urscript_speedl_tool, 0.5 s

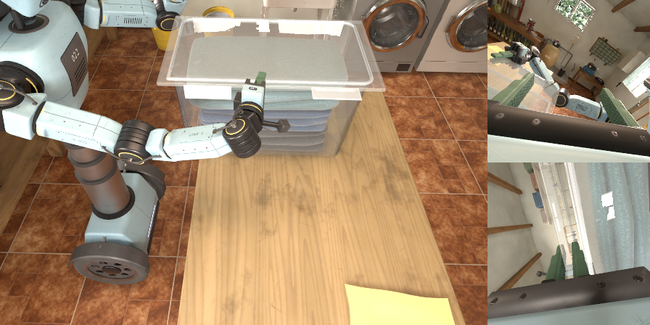R 51 552 722, 23 -1 97, 0 100 1, 12. L -179 394 918, 5 7 -100, -94 -34 -7, 110. Camera 1732, 1 78 63, 100 -1 0

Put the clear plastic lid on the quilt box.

speedl(in_tool([0.005, 0.026, 0.002, -0.03, 0.00, -0.01]), a=5) # right
rq_move(174) # right
speedl(in_tool([0.000, 0.000, 0.000, 0.00, 0.00, 0.00]), a=5) # left
rq_move(0) # left
